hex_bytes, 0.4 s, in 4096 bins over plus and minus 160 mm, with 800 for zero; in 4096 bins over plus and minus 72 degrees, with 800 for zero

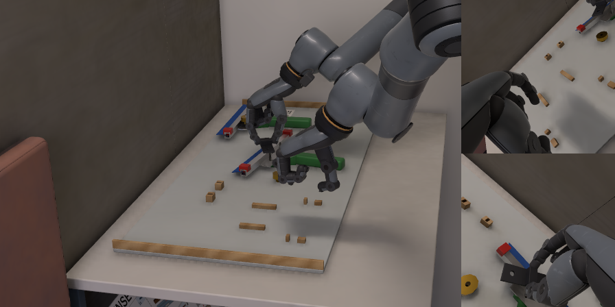R 50 570 1573, -1 100 0, -97 -1 22, 9, tips 16 28 123, 25 63 125, 6 45 63, -13 42 56. L 105 549 1237, 1 100 0, 88 -1 -47, 30, tips 18 -15 108, 27 -78 109, 6 -44 75, -13 -40 67. Camera 650, -2 36 93, 100 5 0

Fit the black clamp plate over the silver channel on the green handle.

56F83582B8027FBADCFFF800800800800800800800800800800800800800800800800800800B19800800800800800800800800800800800800
